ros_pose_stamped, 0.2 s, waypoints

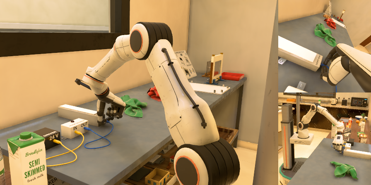R 602 -477 17, 16 -4 -99, -22 -98 0, 0, tips 24 53 154, 26 78 156, 9 64 90, -14 61 80, -32 59 73. Base. Camera -10 569 456, 38 -90 -23, -92 -39 2
pose: {position: {x: 0.6025, y: -0.4770, z: 0.0174}, orientation: {x: 0.990, y: -0.111, z: 0.084, w: 0.011}}
gripper: {position: 0.0000}
thumb: {thumb_x: 0.0239, thumb_y: 0.0534, thumb_z: 0.1539}
index: {index_x: 0.0261, index_y: 0.0780, index_z: 0.1559}
middle: {middle_x: 0.0094, middle_y: 0.0640, middle_z: 0.0898}
ring: {ring_x: -0.0141, ring_y: 0.0606, ring_z: 0.0800}
little: {little_x: -0.0316, little_y: 0.0593, little_z: 0.0727}
base: {forward: 0.0000, left: 0.0000, turn_left: 0.000}

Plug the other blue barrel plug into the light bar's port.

pose: {position: {x: 0.6094, y: -0.4764, z: 0.0164}, orientation: {x: 0.989, y: -0.119, z: 0.083, w: 0.012}}
gripper: {position: 0.0005}
thumb: {thumb_x: 0.0285, thumb_y: 0.0715, thumb_z: 0.1451}
index: {index_x: 0.0301, index_y: 0.0600, index_z: 0.1450}
middle: {middle_x: 0.0094, middle_y: 0.0634, middle_z: 0.0894}
ring: {ring_x: -0.0142, ring_y: 0.0616, ring_z: 0.0790}
little: {little_x: -0.0303, little_y: 0.0587, little_z: 0.0724}
base: {forward: 0.0012, left: 0.0007, turn_left: 0.000}
